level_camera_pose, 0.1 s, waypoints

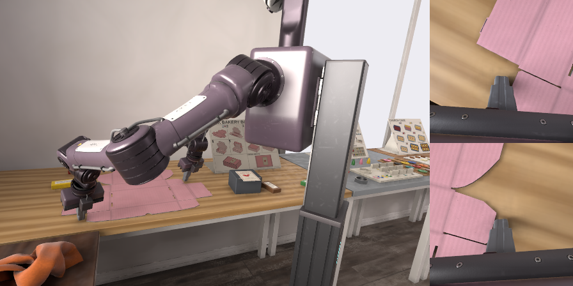R -115 446 1108, -28 91 32, 74 0 67, 0. L -415 446 734, -29 91 31, 74 0 68, 0. Base. Camera 1261, 1 23 97, 100 -6 0
R471611527472591532574500567000 L396611434471591531574500568000 B500500500

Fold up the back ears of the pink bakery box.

R470612527471591531574500567000 L397612434471591531573500568000
